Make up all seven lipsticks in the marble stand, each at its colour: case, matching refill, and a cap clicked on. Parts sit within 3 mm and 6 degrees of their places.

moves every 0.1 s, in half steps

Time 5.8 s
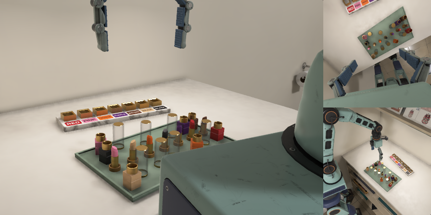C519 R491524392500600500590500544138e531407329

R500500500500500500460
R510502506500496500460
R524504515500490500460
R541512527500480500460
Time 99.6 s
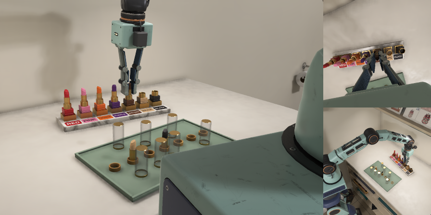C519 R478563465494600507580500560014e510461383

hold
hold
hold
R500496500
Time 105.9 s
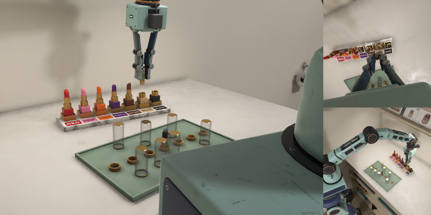C519 R488553467495600506580501560014e516456383

R497530526
R498518510
R500508502
hold
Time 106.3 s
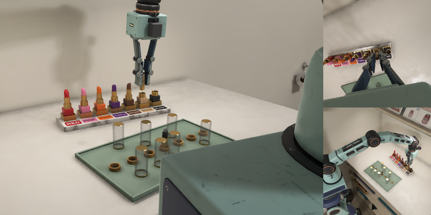C519 R488558471494600507580501560014e516462386

R498500500
hold
hold
hold
R500504500
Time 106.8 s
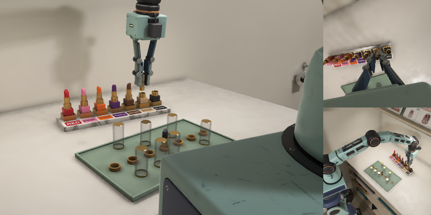C519 R487558471494600507580500560014e516461386

R500508500
R500512500
R500514500
R500516500
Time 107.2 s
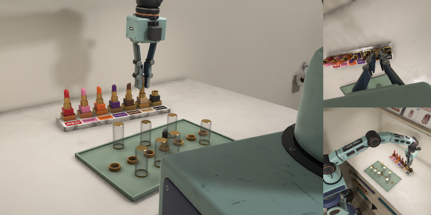C519 R487560471494600507580500560014e516462386

R500516500
R500512500
R500508500
hold
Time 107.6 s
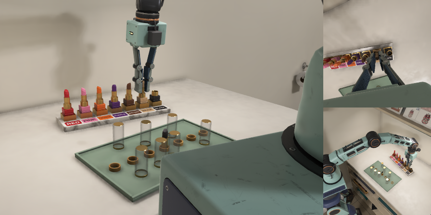C519 R488563471494600507580500560014e515464386

hold
R500502500500500500507
hold
hold
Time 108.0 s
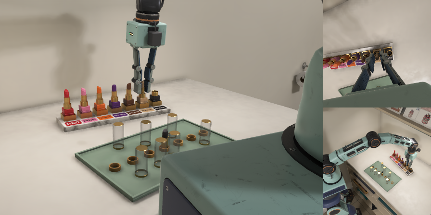C519 R488563471494600507580500560021e515464386

hold
R500498500
R500480500
R500454500
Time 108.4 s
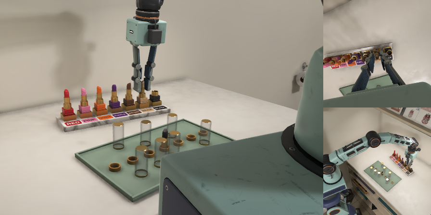C519 R487560471494600507580500560021e516463386

R502428490
R505416478
R513432450
R520462417
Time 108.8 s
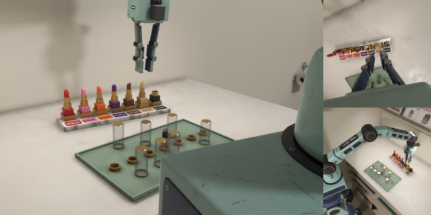C519 R489546463494600507580500560021e517449380

R523490397
R525504395
R527516397
R525522397
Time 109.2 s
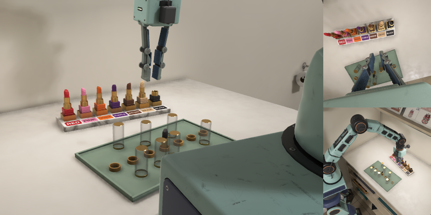C519 R495547440494599508580500560021e520430366

R523526397
R523528399
R525532401
R523534403
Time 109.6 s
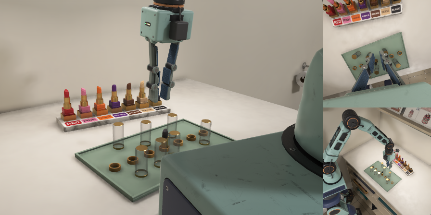C519 R500553418494600508580500560021e523421356

R520534417
R516530435
R509524460
R503516480
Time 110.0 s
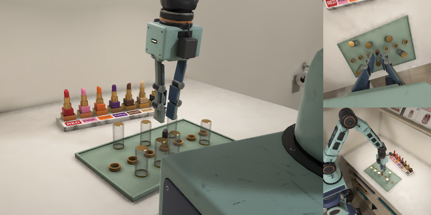C519 R503559406494600508580500560021e524418352

R502510492
hold
hold
hold
hold
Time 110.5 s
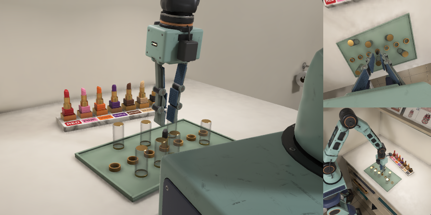C519 R503560406494600507580500560021e524419352

R500510500
R500524500
R500540500
R500550500
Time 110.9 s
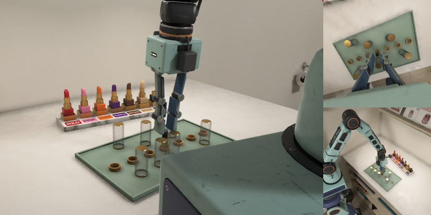C519 R503566405494600507580500560021e523421356

R500544500
R500532500
R500518500
hold
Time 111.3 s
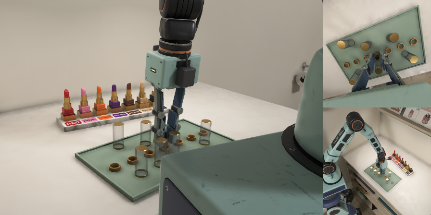C519 R503573406494600507580500560021e522425361

R500502500
R500500500500500500491
hold
hold
hold
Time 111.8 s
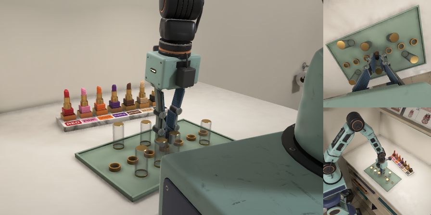C519 R503573406494600507580500560014e521426361

hold
hold
R500476500
R500448504
R499430520
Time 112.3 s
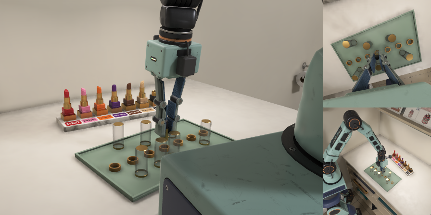C519 R503565406494600507580500560014e523422357

R497432544e503480474
R494448574
R491468594
R491482606
